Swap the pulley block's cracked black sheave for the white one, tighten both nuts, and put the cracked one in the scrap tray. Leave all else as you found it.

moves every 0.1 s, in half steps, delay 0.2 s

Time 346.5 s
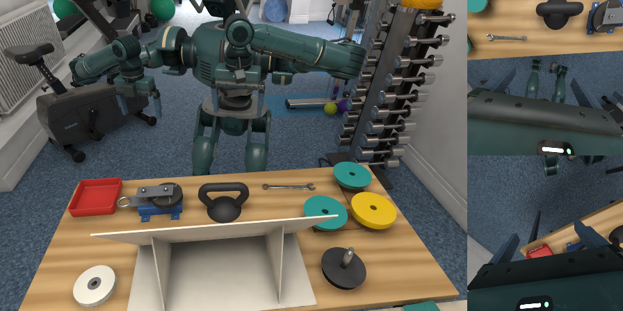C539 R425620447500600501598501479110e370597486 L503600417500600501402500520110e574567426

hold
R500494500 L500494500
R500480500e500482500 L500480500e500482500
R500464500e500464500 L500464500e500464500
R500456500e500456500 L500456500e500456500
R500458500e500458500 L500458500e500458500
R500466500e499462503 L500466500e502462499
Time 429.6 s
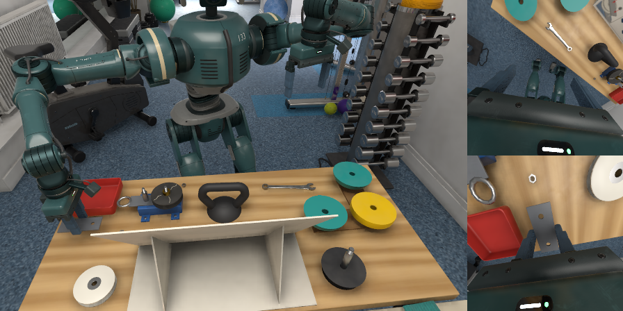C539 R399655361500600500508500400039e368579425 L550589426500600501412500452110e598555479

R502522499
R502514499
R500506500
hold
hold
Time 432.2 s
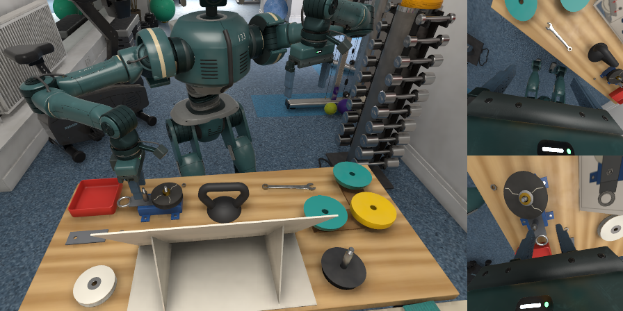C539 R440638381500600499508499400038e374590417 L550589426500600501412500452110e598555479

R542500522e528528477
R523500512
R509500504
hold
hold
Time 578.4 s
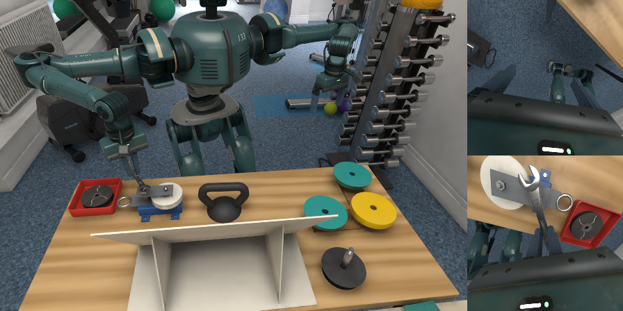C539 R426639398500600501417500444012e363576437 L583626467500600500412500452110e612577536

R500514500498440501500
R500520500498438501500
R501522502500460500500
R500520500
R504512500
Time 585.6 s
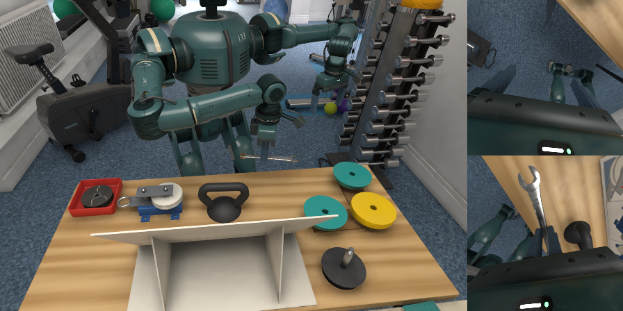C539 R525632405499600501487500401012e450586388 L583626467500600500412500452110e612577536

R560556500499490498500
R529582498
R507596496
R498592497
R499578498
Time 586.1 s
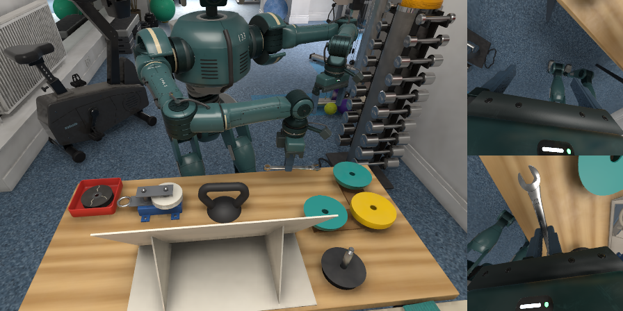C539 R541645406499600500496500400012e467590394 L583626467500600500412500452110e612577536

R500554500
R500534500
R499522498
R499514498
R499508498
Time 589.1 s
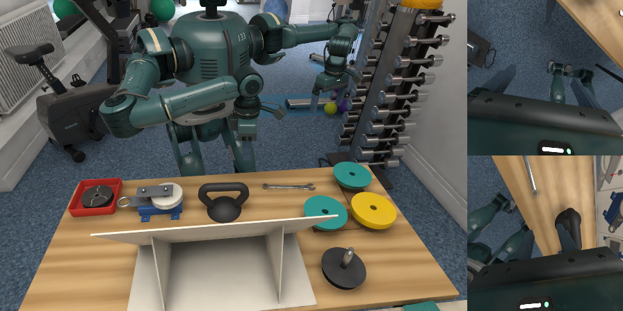C539 R502625402501600499496499400052e430584387 L583626467500600500412500452110e612577536

R392502488
R392502488501500502506
R392502488
R393502490501500502504
R399502488
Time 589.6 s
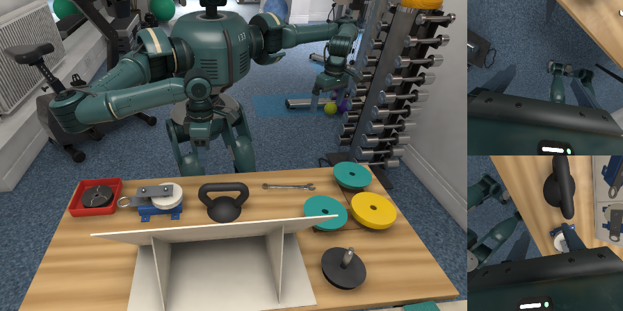C539 R473626398500600500496500400064e399584396 L583626467500600500412500452110e612577536

R412500490
R434500494
R460500495
R482500496
R495500498500500500505
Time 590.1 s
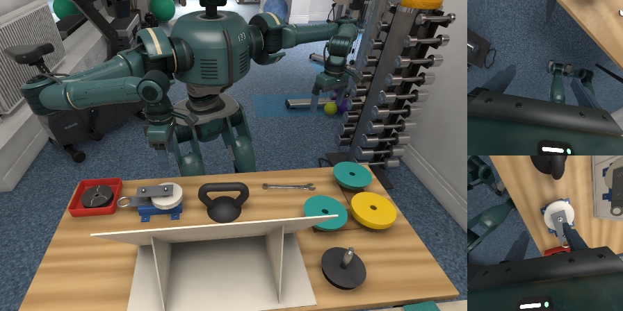C539 R453626396500600500496500400068e381582409 L583626467500600500412500452110e612577536

hold
hold
R500502500500500500497
hold
R500500500
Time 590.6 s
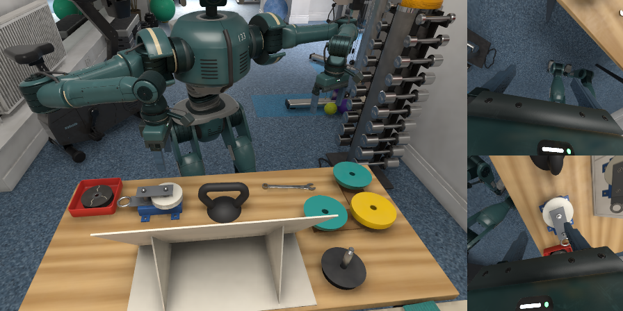C539 R451626396500600500496500400073e379582411 L583626467500600500412500452110e612577536

hold
hold
hold
hold
hold
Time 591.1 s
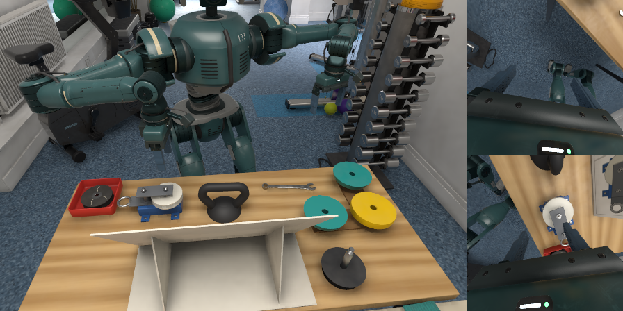C539 R451626396500600500496500400070e379582411 L583626467500600500412500452110e612577536

hold
hold
hold
hold
hold
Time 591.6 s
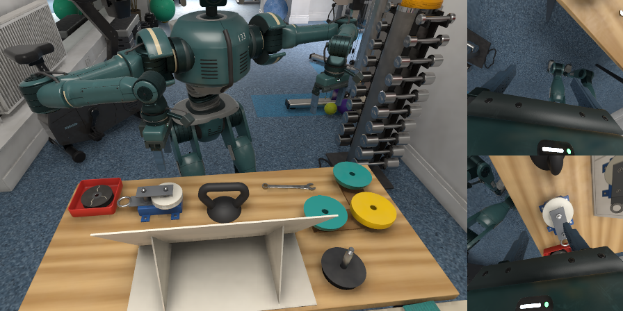C539 R452626396500600500496500400070e379582411 L583626467500600500412500452110e612577536

done
